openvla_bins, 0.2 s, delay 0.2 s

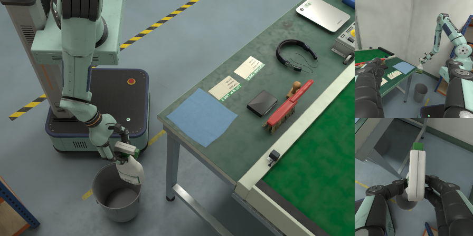R -192 125 1239, 43 65 63, -36 76 -54, 18, tips 0 -22 176, 15 22 178, -15 15 177. L 144 -597 1352, -20 85 -49, -94 -30 -14, 152, tips 0 92 177, 15 -91 178, -15 -91 178. Camera 1848, 4 -56 -83

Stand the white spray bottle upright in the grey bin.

117 134 165 128 118 114 5 128 128 128 128 128 128 128 128 128 128 128 128 128 128 128 255 128 128 128 128 128 128 128 128 128
